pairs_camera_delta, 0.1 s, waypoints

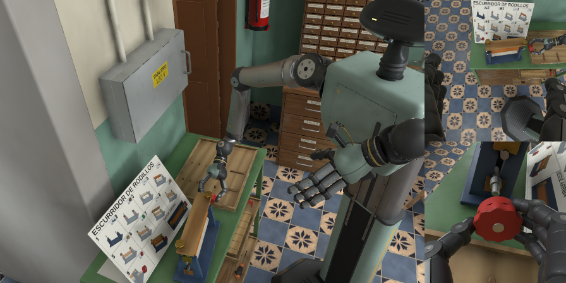R -9 234 1491, -27 88 -39, -95 -32 -6, 52, tips 0 -32 144, 23 29 146, 0 38 147, -23 28 146. L 222 77 802, -64 35 68, 44 -57 70, 126, tips 0 76 145, 23 -74 147, 0 -74 147, -23 -74 147. Base. Camera 1195, -3 -77 -63

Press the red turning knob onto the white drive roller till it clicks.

R: position x=-6 y=+12 z=-14 rotation rx=-15.7 ry=-3.3 rz=+0.8 grip=-14 thumb thumb_x=+0 thumb_y=+29 thumb_z=-10 index index_x=+0 index_y=-13 index_z=-3 middle middle_x=+0 middle_y=-24 middle_z=-4 ring ring_x=+0 ring_y=-13 ring_z=-3 | L: position x=+1 y=+0 z=+0 rotation rx=+0.0 ry=-0.1 rz=+0.1 | base forward=+0 left=+0 turn_left=+0.0
